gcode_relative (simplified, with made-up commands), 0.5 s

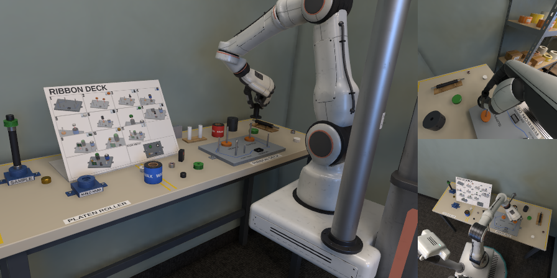R 519 -275 170, 31 -37 -88, -76 -65 1, 8, tips 21 46 176, 22 85 178, 10 64 89, -15 61 79, -31 60 72. Base. Camera -260 811 450, 66 -68 -32, -70 -71 5

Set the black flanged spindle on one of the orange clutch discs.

G91 G1 X0.4 Y24.0 Z-5.1 A0.2 B-0.3 C-0.4 S0.0
